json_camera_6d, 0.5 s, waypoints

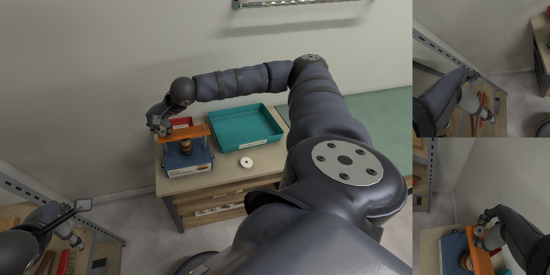R -157 -21 625, 0 64 77, -89 -36 30, 35, tips 15 22 125, 24 72 126, 6 72 125, -10 40 66, -22 39 60. L -340 225 445, 0 64 77, 68 56 -47, 96, tips 15 12 123, 21 -106 124, 4 -106 125, -13 -107 122, -28 -104 102. Base. Head -43 50. Camera 687, 0 -64 -77
{"right": {"position": [-0.157, -0.021, 0.625], "rotation": [-0.464, 0.681, -0.567, -0.886, -0.356, 0.296], "gripper": 0.035, "thumb": [0.015, 0.022, 0.125], "index": [0.024, 0.072, 0.126], "middle": [0.006, 0.072, 0.125], "ring": [-0.010, 0.040, 0.066], "little": [-0.022, 0.039, 0.060]}, "left": {"position": [-0.340, 0.225, 0.445], "rotation": [0.731, -0.522, 0.439, 0.682, 0.563, -0.467], "gripper": 0.096, "thumb": [0.015, 0.012, 0.123], "index": [0.021, -0.106, 0.124], "middle": [0.004, -0.106, 0.125], "ring": [-0.013, -0.107, 0.122], "little": [-0.028, -0.104, 0.102]}, "base": [0.000, 0.000, 0.000], "head": [-0.749, 0.876]}

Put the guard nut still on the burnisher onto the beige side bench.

{"right": {"position": [-0.156, -0.021, 0.625], "rotation": [-0.464, 0.681, -0.567, -0.886, -0.357, 0.296], "gripper": 0.020, "thumb": [0.015, 0.030, 0.125], "index": [0.024, 0.061, 0.126], "middle": [0.006, 0.064, 0.126], "ring": [-0.010, 0.040, 0.065], "little": [-0.022, 0.039, 0.060]}, "left": {"position": [-0.340, 0.225, 0.445], "rotation": [0.731, -0.522, 0.439, 0.682, 0.563, -0.467], "gripper": 0.096, "thumb": [0.015, 0.012, 0.123], "index": [0.021, -0.106, 0.124], "middle": [0.004, -0.106, 0.125], "ring": [-0.013, -0.107, 0.122], "little": [-0.028, -0.104, 0.102]}, "base": [0.000, 0.000, 0.000], "head": [-0.749, 0.876]}
